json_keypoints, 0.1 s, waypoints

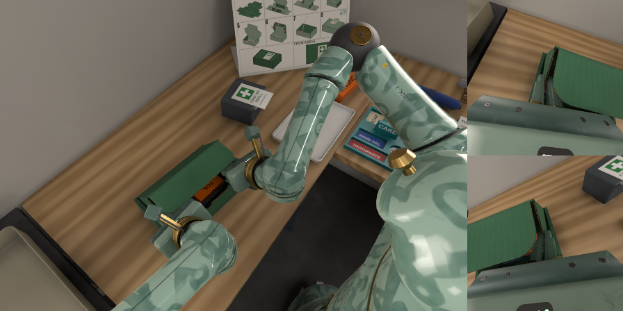R 522 -95 124, 78 -12 -61, -21 -98 -7, 2. L 548 99 126, 78 -7 -62, -5 -100 6, 6. Base. Camera 261 198 724, 36 -44 -82, -80 -60 -2
{"right": {"points": [428.1, -80.3, 198.0, 524.0, -84.3, 125.0, 519.4, -105.8, 123.5]}, "left": {"points": [454.0, 107.4, 200.2, 547.3, 85.8, 126.8, 548.6, 111.5, 125.3]}, "base": [0.0, 0.0, 0.000]}

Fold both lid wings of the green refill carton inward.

{"right": {"points": [428.7, -80.4, 190.4, 525.4, -86.2, 119.0, 521.3, -105.8, 117.7]}, "left": {"points": [454.6, 110.6, 196.5, 547.6, 82.6, 123.5, 549.5, 120.6, 121.3]}, "base": [0.1, 0.1, 0.001]}
